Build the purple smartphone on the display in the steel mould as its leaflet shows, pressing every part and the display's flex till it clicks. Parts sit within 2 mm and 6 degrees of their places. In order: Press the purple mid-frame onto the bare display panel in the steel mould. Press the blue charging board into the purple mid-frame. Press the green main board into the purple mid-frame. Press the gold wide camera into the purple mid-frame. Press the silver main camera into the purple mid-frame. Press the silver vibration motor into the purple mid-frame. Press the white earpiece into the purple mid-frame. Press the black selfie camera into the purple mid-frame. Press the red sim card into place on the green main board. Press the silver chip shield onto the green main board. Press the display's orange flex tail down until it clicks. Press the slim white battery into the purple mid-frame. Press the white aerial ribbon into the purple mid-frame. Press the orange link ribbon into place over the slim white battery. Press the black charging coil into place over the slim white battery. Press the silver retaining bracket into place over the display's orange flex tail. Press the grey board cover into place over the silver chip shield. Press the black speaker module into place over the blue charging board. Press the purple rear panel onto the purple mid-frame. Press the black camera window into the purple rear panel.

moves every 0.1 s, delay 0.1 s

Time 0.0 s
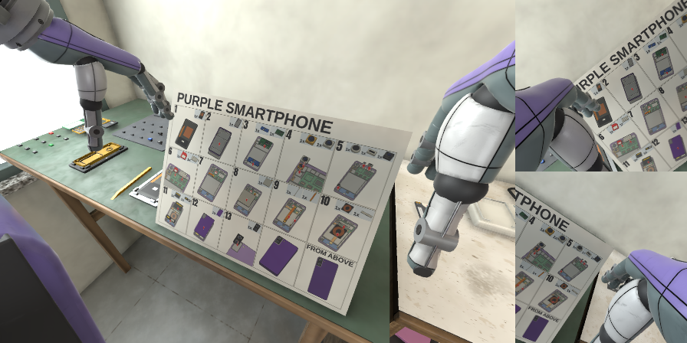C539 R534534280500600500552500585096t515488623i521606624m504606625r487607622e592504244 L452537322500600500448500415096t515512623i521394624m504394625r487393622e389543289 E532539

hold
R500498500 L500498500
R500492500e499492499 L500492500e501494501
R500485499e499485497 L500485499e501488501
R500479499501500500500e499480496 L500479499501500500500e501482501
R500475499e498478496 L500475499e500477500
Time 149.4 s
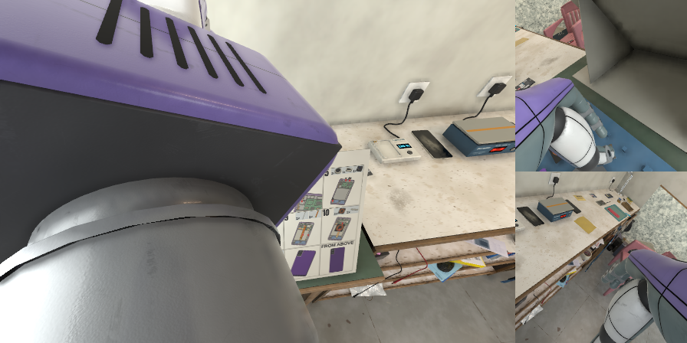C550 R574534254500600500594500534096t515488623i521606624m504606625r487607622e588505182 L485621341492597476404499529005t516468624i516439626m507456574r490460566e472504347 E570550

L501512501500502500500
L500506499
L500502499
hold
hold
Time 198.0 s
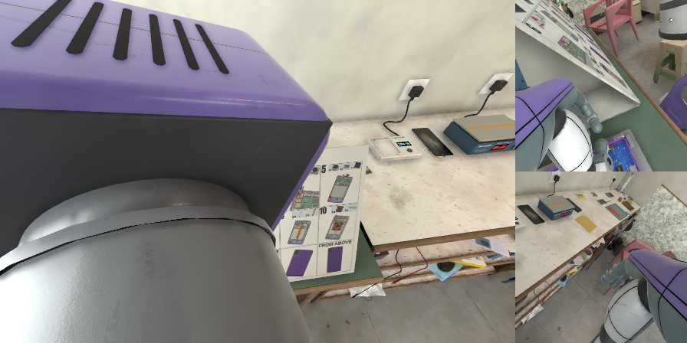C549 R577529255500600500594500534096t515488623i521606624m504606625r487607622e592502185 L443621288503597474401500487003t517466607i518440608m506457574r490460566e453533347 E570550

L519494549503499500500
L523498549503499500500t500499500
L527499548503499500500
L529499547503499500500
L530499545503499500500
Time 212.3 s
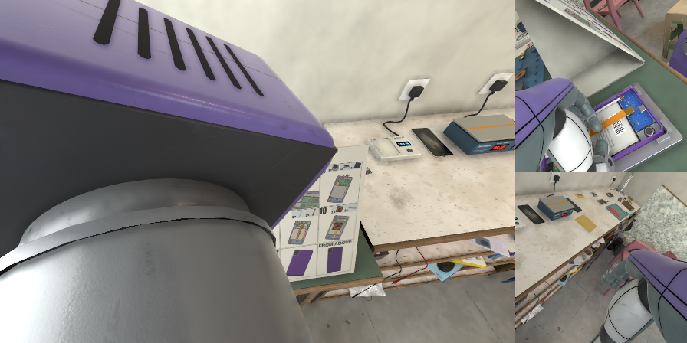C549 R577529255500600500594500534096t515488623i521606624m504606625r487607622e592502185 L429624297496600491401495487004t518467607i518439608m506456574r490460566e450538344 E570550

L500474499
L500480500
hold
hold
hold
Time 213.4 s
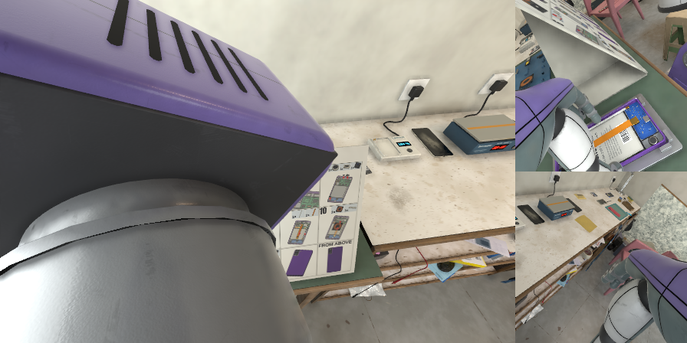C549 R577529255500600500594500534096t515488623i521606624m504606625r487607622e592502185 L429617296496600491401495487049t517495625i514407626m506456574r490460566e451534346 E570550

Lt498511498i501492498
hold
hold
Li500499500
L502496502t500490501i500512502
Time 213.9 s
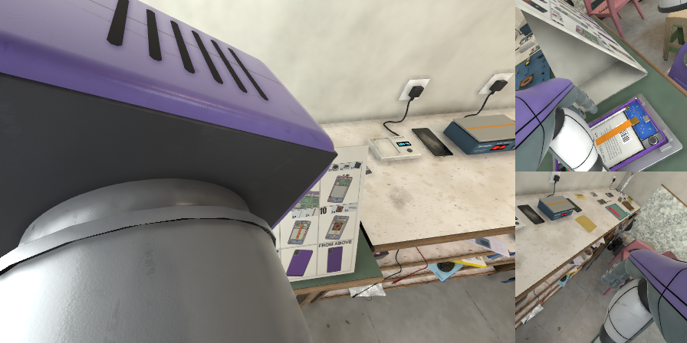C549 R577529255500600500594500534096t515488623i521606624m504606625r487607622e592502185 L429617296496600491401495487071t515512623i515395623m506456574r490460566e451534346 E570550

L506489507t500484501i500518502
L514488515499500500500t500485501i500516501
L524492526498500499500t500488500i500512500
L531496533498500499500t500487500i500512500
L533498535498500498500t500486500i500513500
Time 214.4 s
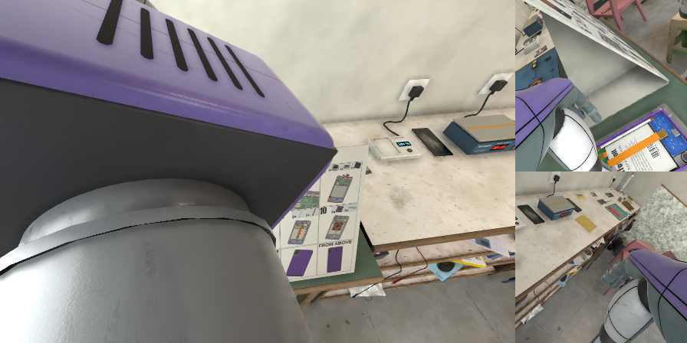C550 R576538255500600500594500534096t515488623i521606624m504606625r487607622e591511186 L435621306497599489401495487044t515494624i515415625m506456574r490460566e455533349 E570550

L532499535497500498500t500488500i500512500
L532500535497500498500t500491500i500505500e513467498
L534500535t500499500i500503500e513471497
L535499534498499499500t500498500e514476497
L536499531497499498500t500500499i500503500e512481497
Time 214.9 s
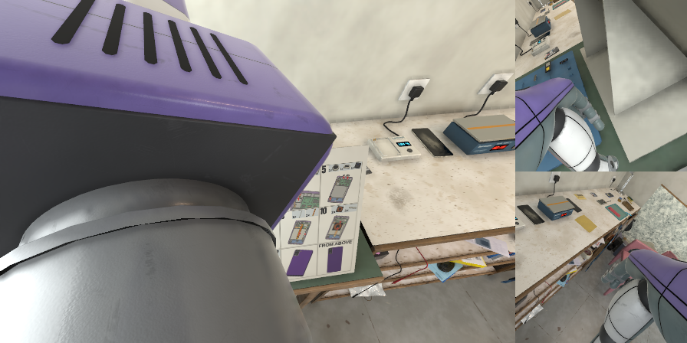C550 R573533254500600500594500534096t515488623i521606624m504606625r487607622e588506185 L451616324499599485401497487024t515480624i515427625m506456574r490460566e461509349 E570550

L538500530498500498500t500497499i500505499m500500498r500499498
L538500527498500498500t500499500i500501500m500501500r500500501
L539500525t500496500i500503499m500500499r500500499
L541500525498500499500t500500501i500498501m500500501r500500501
L542499525498500498500
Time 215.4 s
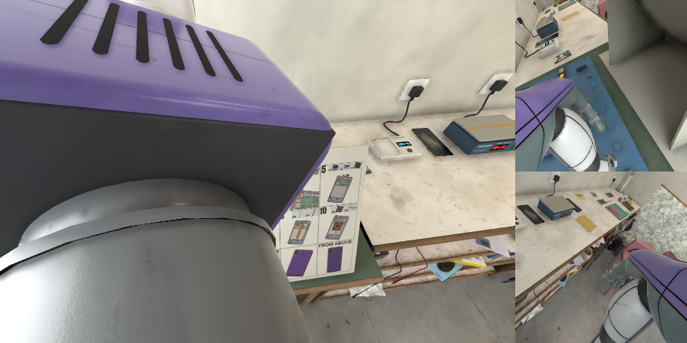C549 R577529255500600500594500534096t515488623i521606624m504606625r487607622e592502185 L476612339502598480401499487019t515477624i516431625m506457573r490460565e471497347 E570550

L542500525498500498500r500500501
L541500524498500498500
L539503523498500498500
L538507522
L529511517499499499500
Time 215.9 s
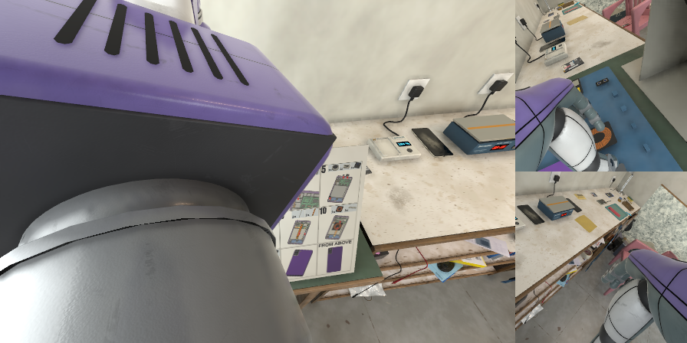C549 R577529255500600500594500534096t515488623i521606624m504606625r487607622e592502185 L499613352504597475401501487021t515478625i516428626m506456574r490460566e475496348 E570550

L513513508
L504511503
hold
hold
hold
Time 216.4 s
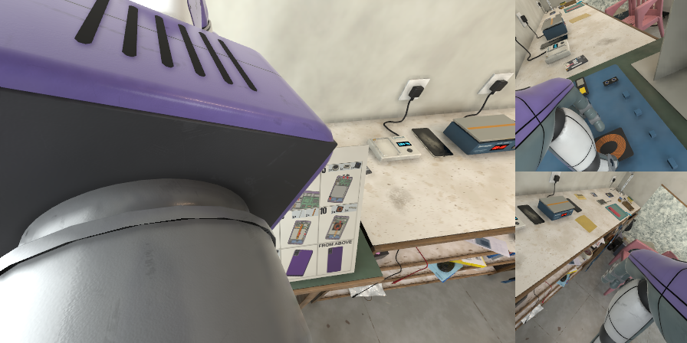C549 R577529255500600500594500534096t515488623i521606624m504606625r487607622e593502185 L505618356505597475401502487021t515478625i516428626m506456574r490460566e475502350 E570550

L500503500
L500505500
L500506500
L500505500
L500504500
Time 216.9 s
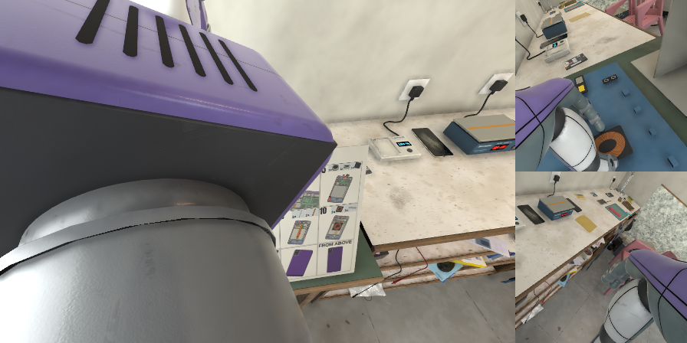C549 R577529255500600500594500534096t515488623i521606624m504606625r487607622e592502185 L505620356505597475401502487021t515478625i516428626m506456574r490460566e474504350 E570550

L500503500
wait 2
Lt500498499i500503499
Lt500497500i499502500
Lt500496500i499504500
Lt500497500i500503500
Lt500495499i500506499m500500498r500500498
Lt500494499i501506499m500500497r500500497
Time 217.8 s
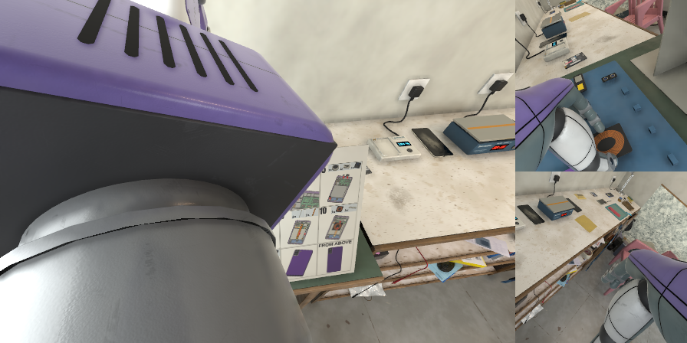C549 R577529255500600500594500534096t515488623i521606624m504606625r487607622e592502185 L505621356505597475401502487018t515476625i515430626m506456574r490460566e473505351 E570550

Lm500500497
Lm500500497r500500497
Lr500499498
Lm500500498
hold
hold
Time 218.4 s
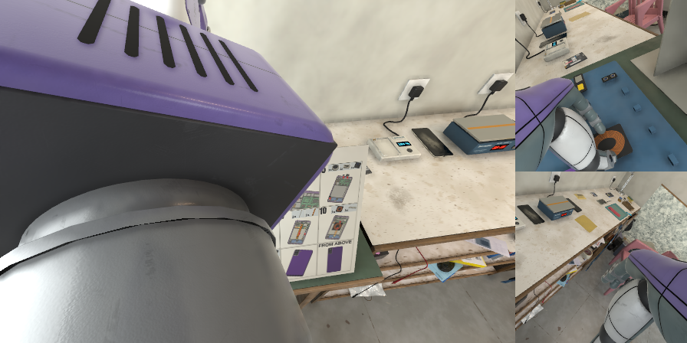C549 R577529255500600500594500534096t515488623i521606624m504606625r487607622e592502185 L505621356505597475401502487014t516473624i516433626m506456569r490459561e473505351 E570550

L500500500
L500498500
L500495500
L501492500
L501489500e507490498
L500488500e509490498
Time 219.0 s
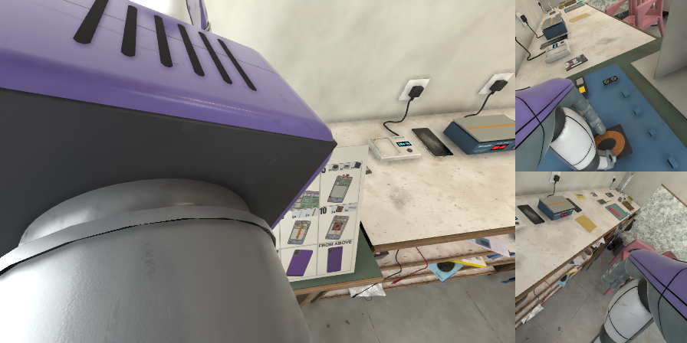C549 R577529255500600500594500534096t515488623i521606624m504606625r487607622e592502185 L505618356505597475401502487013t515473624i516434625m506456569r490459561e474503350 E570550

L500493500t500497499i500503499
Lt500498500r500500499
Lt500502500i499499500m500500506r500501505
Lt500499500i500501500m500500504r500501503
Lm500500501r500500501
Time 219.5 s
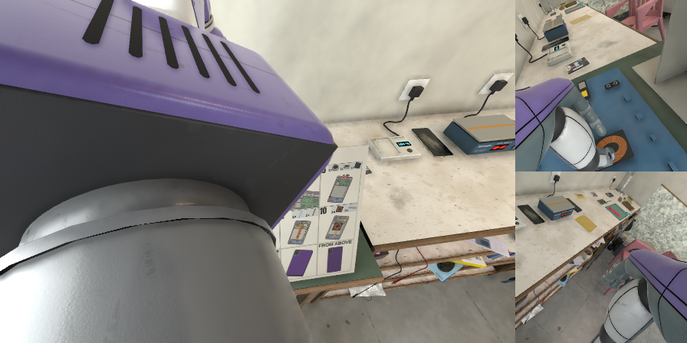C549 R577529255500600500594500534096t515488623i521606624m504606625r487607622e592502185 L505616356505597475401502487009t515471624i516436625m506457571r490460563e477500349 E570550

hold
L500501500t500501500i499500500
L500503500t499505501i499495501m500500501r500500501
L501508500500501500500t499508501i499491501m500500502r500501503
L503513500500503500500t500508501
L503510501i500495500m500500502
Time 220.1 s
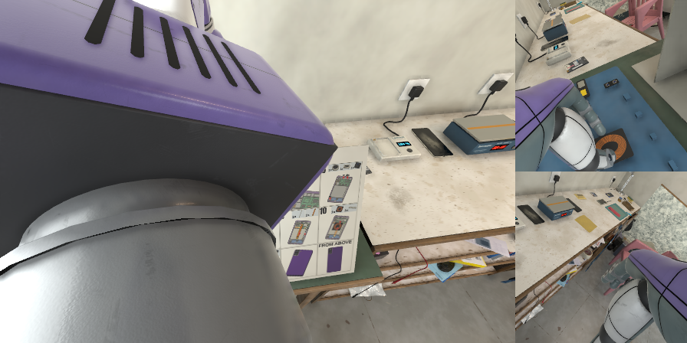C549 R577529255500600500594500534096t515488623i521606624m504606625r487607622e592502185 L506617356505597475401502487013t515473624i515433625m507457572r490459564e476502350 E570550

hold
L500501500
hold
L500502500
L500503500t500498500i500501500
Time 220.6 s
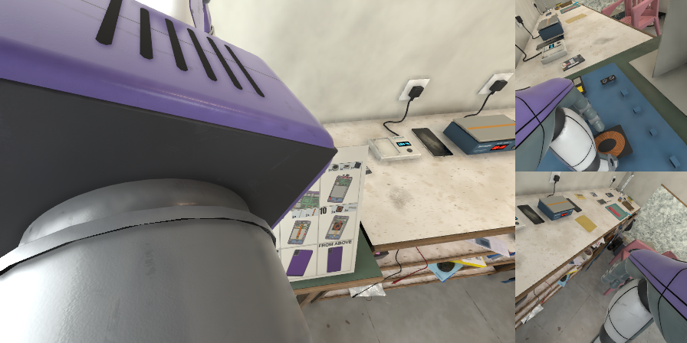C549 R577529255500600500594500534096t515488623i521606624m504606625r487607622e592502185 L506620356505597475401502489021t515478625i515429625m507457574r490460566e475505351 E570550

L500502500t500495499i500503499
Lt500494499i500504499m500500498r500499498
Lm500500497r500500497
Lm500500497
Lm500500497r500500497
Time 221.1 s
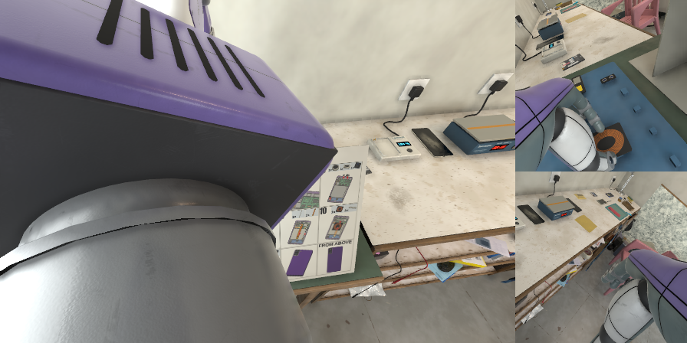C549 R577529255500600500594500534096t515488623i521606624m504606625r487607622e592502185 L506621356505597475401502489016t515474624i515431625m507456572r490459564e475505351 E570550

Lr500499498
hold
L500500500m500500499
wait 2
L500499500
L500498500
L500497500
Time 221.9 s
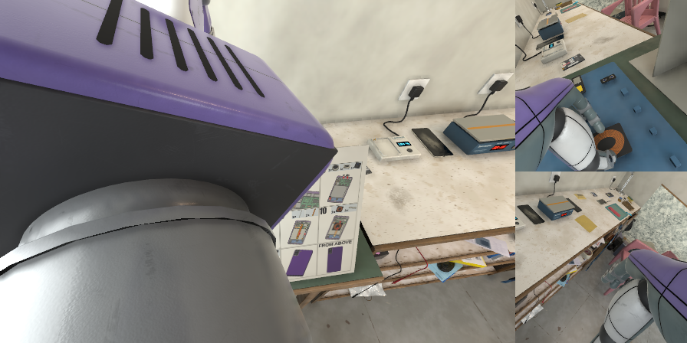C549 R577529255500600500594500534096t515488623i521606624m504606625r487607622e592502185 L506621356505597475401502489014t515473624i515432625m507456569r490459561e475505351 E570550

L500496500
L500495500
L500494500
hold
hold
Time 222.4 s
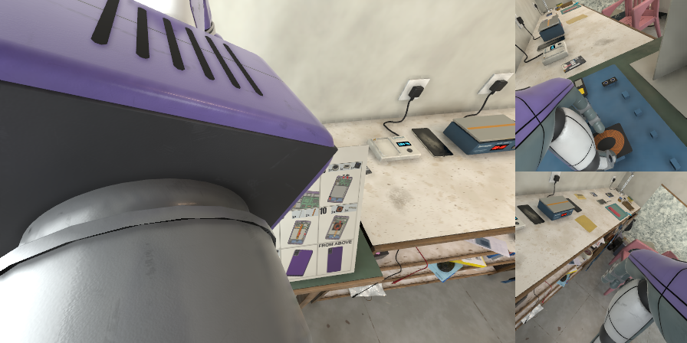C549 R577529255500600500594500534096t515488623i521606624m504606625r487607622e592502185 L506618356505597475401502489014t515473624i515432625m507456569r490459561e476503350 E570550

hold
L499494499
L496488498
L488487494
L480490489
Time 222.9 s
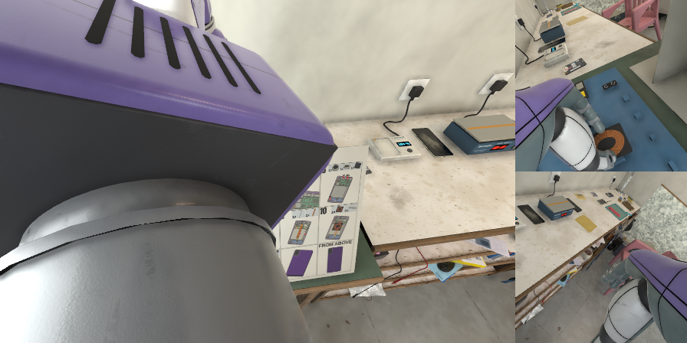C549 R577529255500600500594500534096t515488623i521606624m504606625r487607622e592502185 L505616355505597475401502489014t515473624i515432625m507456569r490459561e477500349 E570550

L475494488
L474497487
L474499487
L474500487
L473500486499499500500
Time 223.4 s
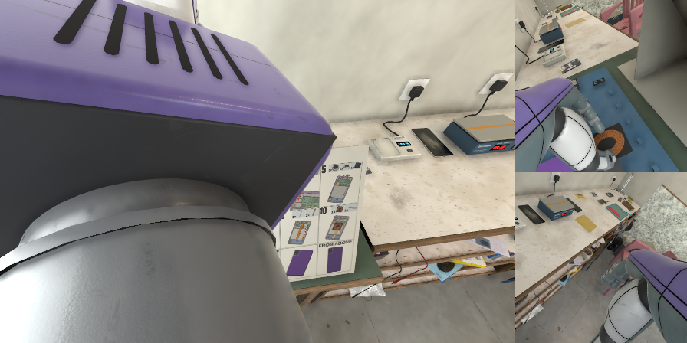C550 R576538255500600500594500534096t515488623i521606624m504606625r487607622e591511186 L491621350505597475401502489014t515473624i515432625m507456569r490459561e473505348 E570550

L473500487e498504501
L473501487
L474501486
L474500486
L474500487
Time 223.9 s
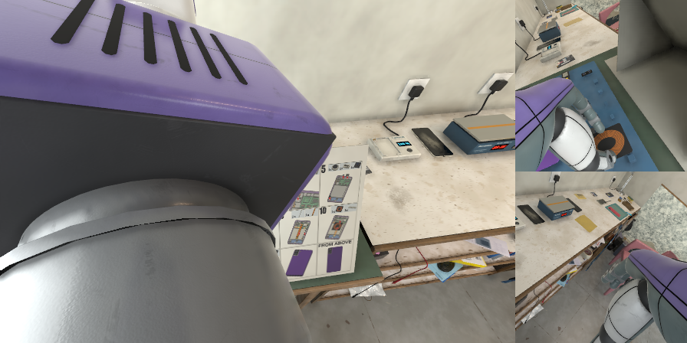C549 R577529255500600500594500534096t515488623i521606624m504606625r487607622e592502185 L477612341505597475401502488014t515473624i515432625m507456569r490459561e472498348 E570550

L474500487
L474500487
L475501486500499500500
L475501484
L475500483
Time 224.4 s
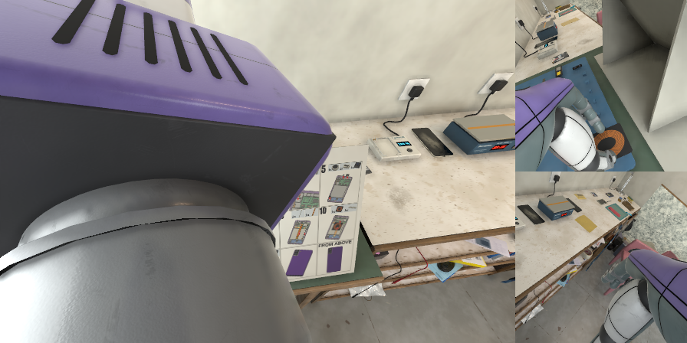C549 R577529255500600500594500534096t515488623i521606624m504606625r487607622e592502185 L463612334506597475401502487014t515473624i515432625m507456569r490459561e468503349 E570550

L476500482
L478500481
L479500479
L480500478500499501500
L482501477
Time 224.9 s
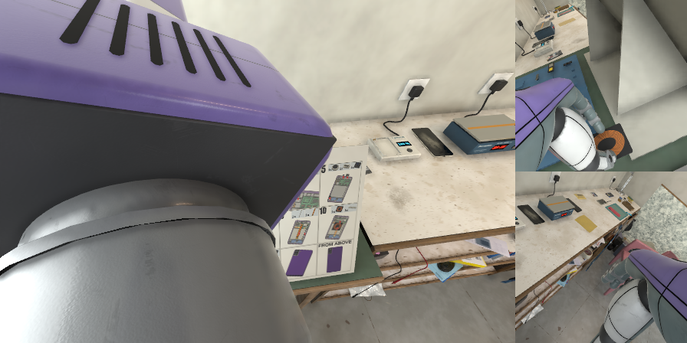C549 R577529255500600500594500534096t515488623i521606624m504606625r487607622e592502185 L450612324506597475401502487014t515473624i515432625m507456569r490459561e464510349 E570550

L483501476
L483500475499500500500
L484500475
L484501476
L484502476
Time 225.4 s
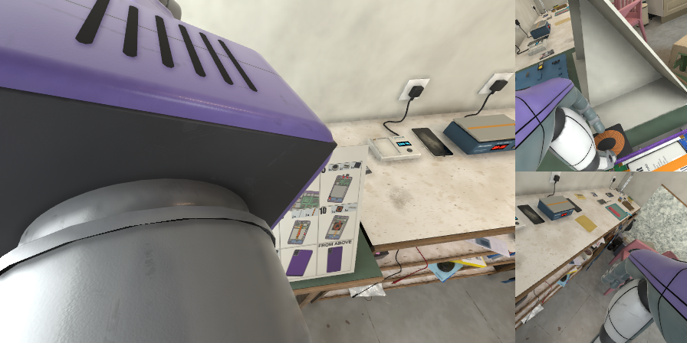C549 R577529255500600500594500534096t515488623i521606624m504606625r487607622e592502185 L441612310506597475401502486014t515473624i515432625m507456569r490459561e459519349 E570550

L484503476
L486508478500499500500
L488512481
L493512489
L498510497
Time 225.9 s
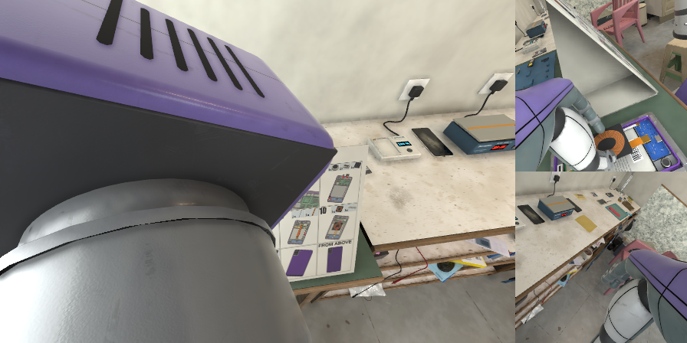C549 R577529255500600500594500534096t515488623i521606624m504606625r487607622e592502185 L433615298506597475401502485014t515473624i515432625m507456569r490459561e452532347 E570550

L501506500
hold
hold
hold
L500501500500499500500
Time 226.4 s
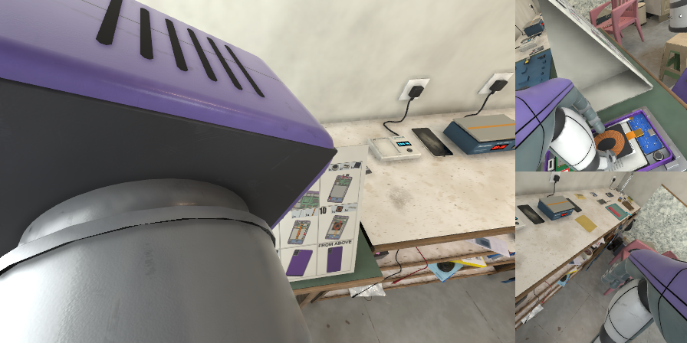C549 R577529255500600500594500534096t515488623i521606624m504606625r487607622e592502185 L432618297506597475401502485014t515473624i515432625m507456569r490459561e451534346 E570550

L501502500500498500500
L501502500500498500500
L500502500
L500503500
hold
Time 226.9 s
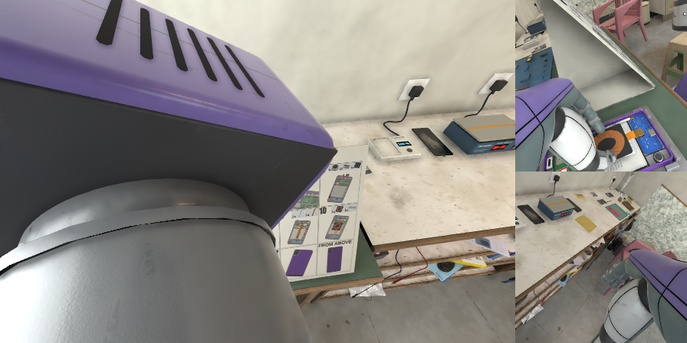C549 R577529255500600500594500534096t515488623i521606624m504606625r487607622e592502185 L432619297506597475402502483014t515473624i515432625m507456569r490459561e451535346 E570550

L500501500t500501500i500499500m500500501r500500501
Lt500505501i500496501m500500502r500501503
Lt500507501i500495501m499499504r500501505
Lt500508501
Lt500508500i500498500m500500503
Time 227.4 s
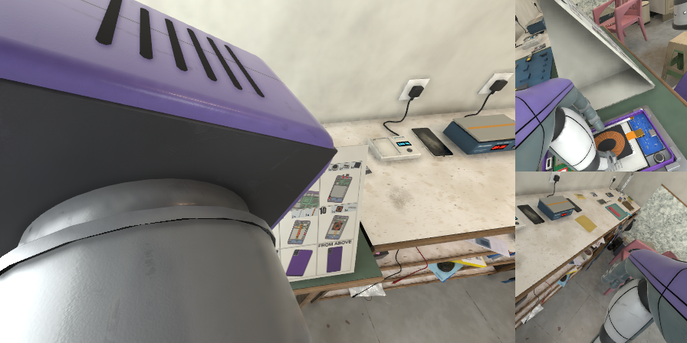C549 R577529255500600500594500534096t515488623i521606624m504606625r487607622e592502185 L432619297506597475402502483018t515475624i515428625m506456571r490460565e451535346 E570550

Lt500508501m500500502
Lt499507501
Lt499506501m500500501
hold
L499501500
hold
L499500500
L499498500t499505500
L499498500t499504500
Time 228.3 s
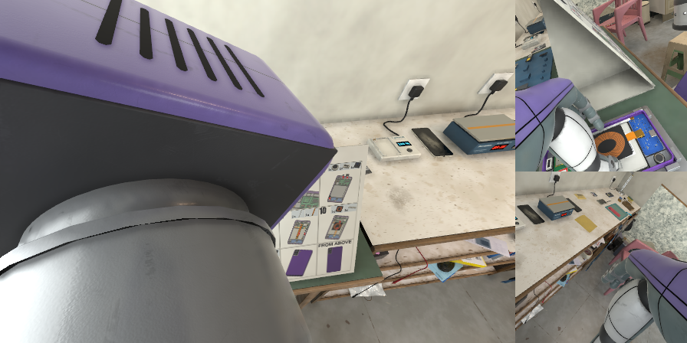C549 R577529255500600500594500534096t515488623i521606624m504606625r487607622e592502185 L432619297506597475402502483025t515482625i515426625m506456574r490460566e451535346 E570550

L500498500t500498500
Lt500496500
hold
hold
L503491504t500497500i500502500
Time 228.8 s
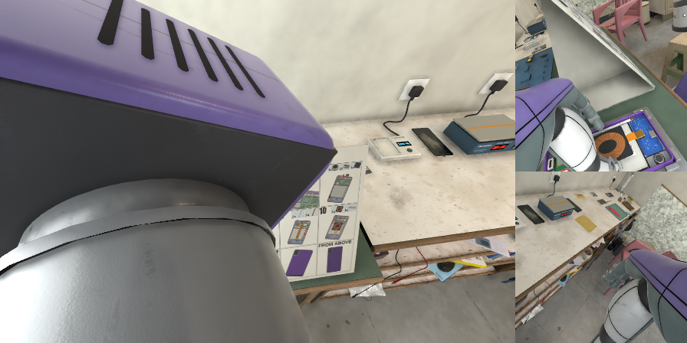C549 R577529255500600500594500534096t515488623i521606624m504606625r487607622e592502185 L432618297506597475402502483025t515482625i515426625m506456574r490460566e451534346 E570550

L508483509t500496499i500503499r500500499
L519484521t500495499i500504499m500500498r500500498
L530490534t500499500i500501500m500500501r500499500
L534495539t500497500i500502500m500500499r500500499
L536498539500501500500t500500501i500499501m500500501r500500501
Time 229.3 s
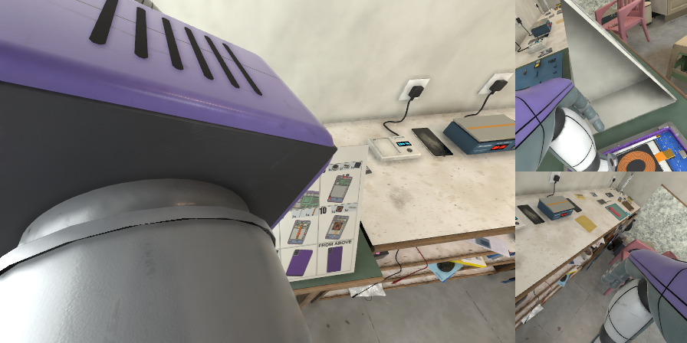C549 R577529255500600500594500534096t515488623i521606624m504606625r487607622e592502185 L440612306506597475401502483019t515477624i515430625m506456573r490460565e458521349 E570550

L538500538t500497500i500502500
L539500536t500501500i500499500
L541500534
L542499532
L544499531
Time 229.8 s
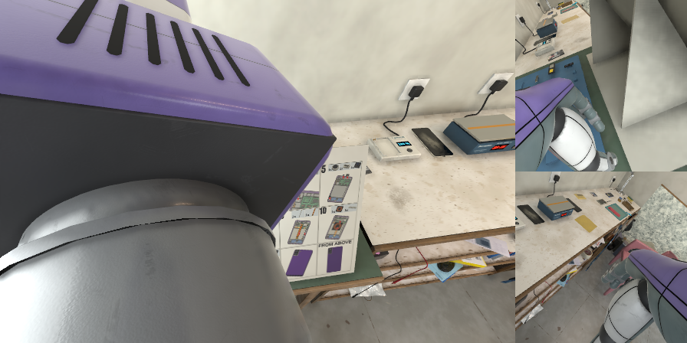C549 R577529255500600500594500534096t515488623i521606624m504606625r487607622e592502185 L461612326505597474401501484019t515476624i516429625m506456574r490460566e467504349 E570550

L543500530500501500500
L545500531
L544500530
L543499529
L544499529
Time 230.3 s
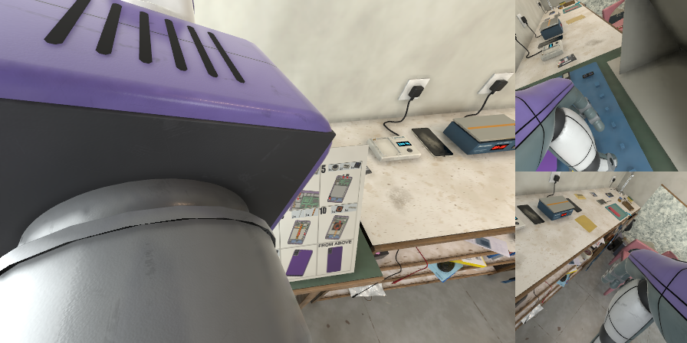C549 R577529255500600500594500534096t515488623i521606624m504606625r487607622e592502185 L486612343505596474401501485019t515477624i516429625m506456574r490460566e473496347 E570550

L545500530501501500500
L545500531
L544500530
L543500529e517509505
L544500530e520513506
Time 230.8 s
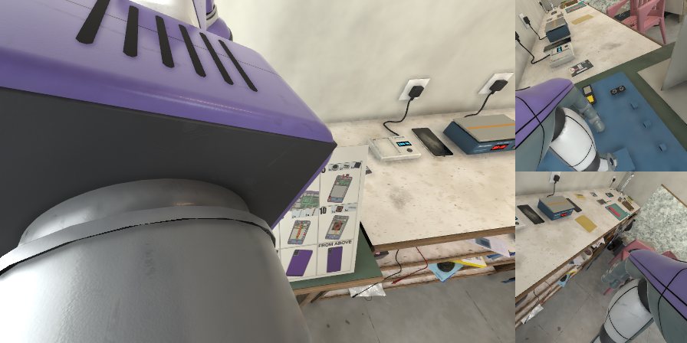C549 R577529255500600500594500534096t515488623i521606624m504606625r487607622e592502185 L510612360504597474401501486019t515477624i516429625m506456574r490460566e479498349 E570550

L544500530e521513505
L543504529500501499500e523520506
L538508526e522522505
L523513516
L509513507
